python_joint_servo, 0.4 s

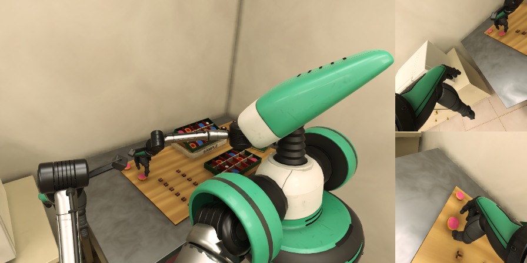R joints 92 -1 -91 58 50 -67 65, 642 101 54, 0 0 -100, 100 4 0, 31, tips 15 15 124, 15 79 126, 6 43 74, -10 40 66, -21 39 59. L joints -26 60 77 133 85 -97 13, 334 429 246, 0 0 -100, -100 0 0, 96, tips 15 12 123, 21 -106 124, 4 -106 125, -13 -107 122, -28 -104 102. Torso joints 205. Base. Camera -135 485 689, 66 -60 -45, -65 -76 6
right.servo_j([1.606, -0.019, -1.581, 1.018, 0.878, -1.175, 1.138])
right.gripper.move(0.031)
right.move_thumb(0.015, 0.015, 0.124)
right.move_index(0.015, 0.079, 0.126)
right.move_middle(0.006, 0.043, 0.074)
right.move_ring(-0.010, 0.040, 0.066)
right.move_little(-0.021, 0.039, 0.059)
left.servo_j([-0.454, 1.046, 1.343, 2.313, 1.483, -1.694, 0.228])
left.gripper.move(0.096)
left.move_thumb(0.015, 0.012, 0.123)
left.move_index(0.021, -0.106, 0.124)
left.move_middle(0.004, -0.106, 0.125)
left.move_ring(-0.013, -0.107, 0.122)
left.move_little(-0.028, -0.104, 0.102)
torso.move(0.205)
base.move(0.000, 0.000, 0.000)

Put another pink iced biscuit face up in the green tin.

right.servo_j([1.597, -0.029, -1.582, 1.002, 0.870, -1.154, 1.133])
right.gripper.move(0.032)
right.move_middle(0.006, 0.043, 0.075)
right.move_little(-0.021, 0.040, 0.059)
left.servo_j([-0.454, 1.045, 1.343, 2.312, 1.484, -1.694, 0.227])
